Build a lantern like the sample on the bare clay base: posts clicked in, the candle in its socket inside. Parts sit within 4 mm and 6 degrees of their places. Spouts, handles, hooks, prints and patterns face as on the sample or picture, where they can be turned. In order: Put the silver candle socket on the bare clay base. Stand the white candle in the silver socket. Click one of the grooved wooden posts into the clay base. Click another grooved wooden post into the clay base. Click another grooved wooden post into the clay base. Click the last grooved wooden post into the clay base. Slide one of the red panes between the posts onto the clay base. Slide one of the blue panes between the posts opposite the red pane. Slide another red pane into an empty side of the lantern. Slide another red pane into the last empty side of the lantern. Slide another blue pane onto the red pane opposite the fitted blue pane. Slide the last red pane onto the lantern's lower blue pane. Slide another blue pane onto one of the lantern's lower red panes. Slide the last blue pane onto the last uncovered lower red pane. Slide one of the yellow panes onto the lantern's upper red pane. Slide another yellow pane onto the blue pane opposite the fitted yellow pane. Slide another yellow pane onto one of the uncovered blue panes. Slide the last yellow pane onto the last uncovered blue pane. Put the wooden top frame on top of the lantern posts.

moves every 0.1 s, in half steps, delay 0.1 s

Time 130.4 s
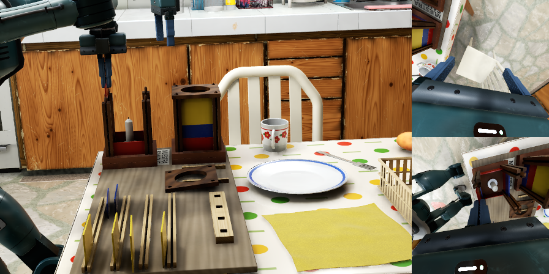C517 R435578641501600495600499508001e441522569 L469561709501600501469500595110e398521735

R499504504504500501500
R499504502506500500500e502498491
R500504500506500500500
R502506499506500500500
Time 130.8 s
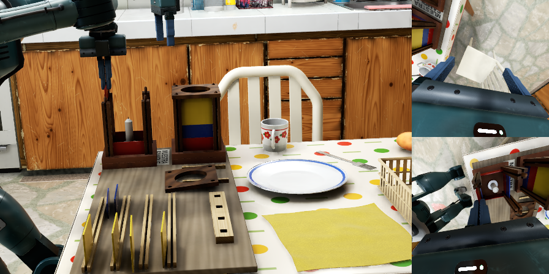C517 R435579641501600499600499508001e442522568 L469561708501600500469500595110e398520735

hold
R500504500
hold
R500500500
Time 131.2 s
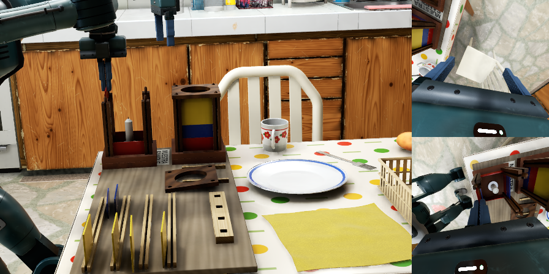C517 R435580641501600501600499508001e442522566 L469561709501600501469500595110e398520735

hold
R500508500
R500522500
R499542498
R499560498
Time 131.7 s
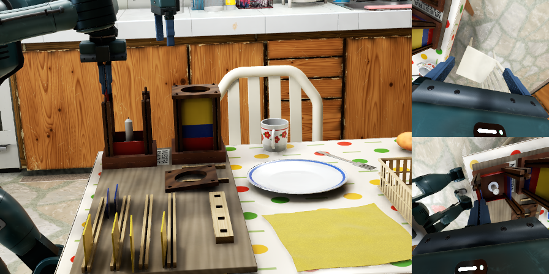C517 R435583641501600501600499508001e442523566 L469561709501600501469500595110e398520735

R502570499
R500574500
R499566498
R499550498
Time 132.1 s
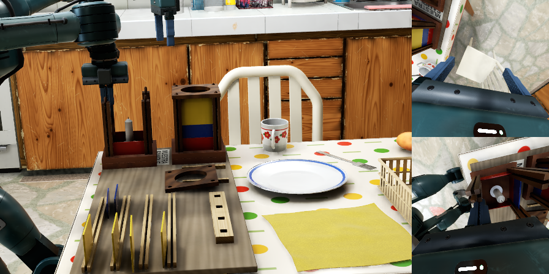C517 R435598641501600500600499508001e443531567 L469561709501600501469500595110e398520735

R502532499
R502516499
hold
R500500500
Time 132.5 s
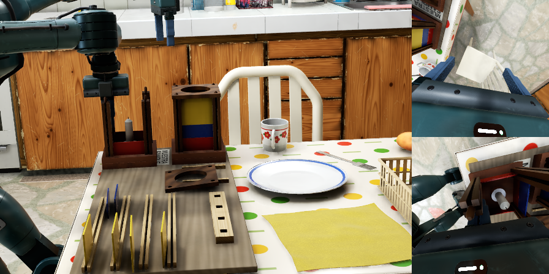C517 R435604641501600501600499508001e443535567 L469561709501600501469500595110e398520735

hold
hold
R500500500500500500512
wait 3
R500490500
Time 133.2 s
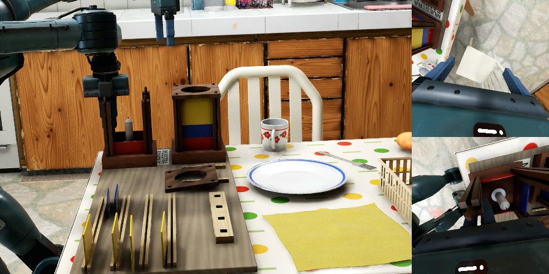C517 R436604641501600501600499508013e443535567 L469561709501600501469500595110e398520735

R500472500
R497444497500500500496
R492414492
R479400475
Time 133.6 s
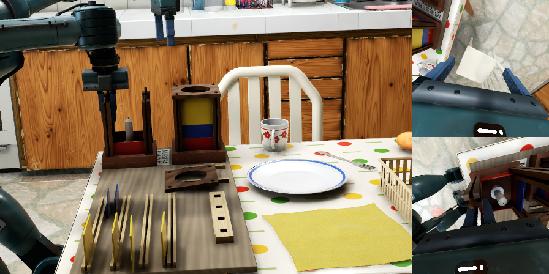C517 R435598641501600501600499508013e443532567 L469561709501600500469500595110e398520735

R461406448
R452430420
R456462398500502500500
R471492383
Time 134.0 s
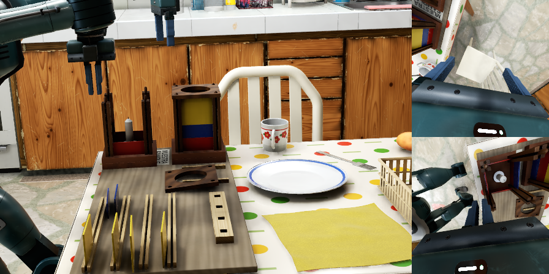C517 R428579631501600501600499508009e443521557 L469561709501600500469500595110e398520735

R491514378
R509534378
R528554379e462532373
R541566382
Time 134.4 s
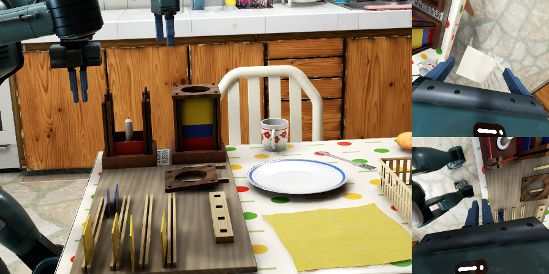C517 R426580606502600502600498507009e440523531 L469561709501600500469500595110e398520735

R551568387
R561566393
R568566397498502501500
R565566408
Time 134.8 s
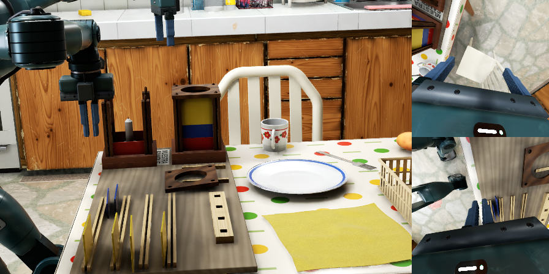C517 R436594581501600501600499507009e428531507 L469561709501600500469500595110e398520735

R555568427
R539562452
R521552476e495514495
R506536492
